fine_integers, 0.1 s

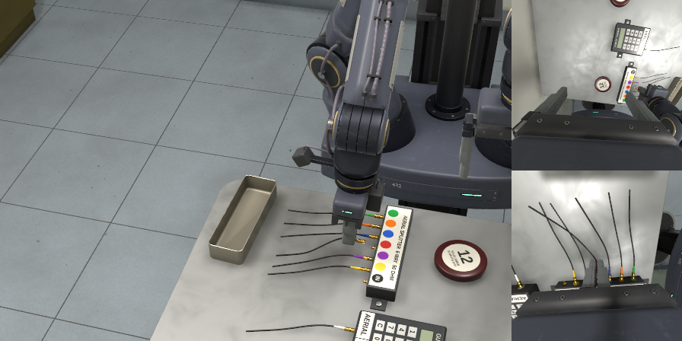R 407 -139 34, -1 -4 -100, -100 6 0, 3. L 485 80 272, 0 0 -100, 0 -100 0, 110. Camera 1387 -39 1038, -73 -19 -66, -22 98 -4
40685,-13883,3379,21354,-22633,358,255,48523,8007,27156,-31407,0,26,11000

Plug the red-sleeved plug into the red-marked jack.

40710,-13287,2314,21334,-22695,362,9,48484,8015,27173,-31407,0,12,11000
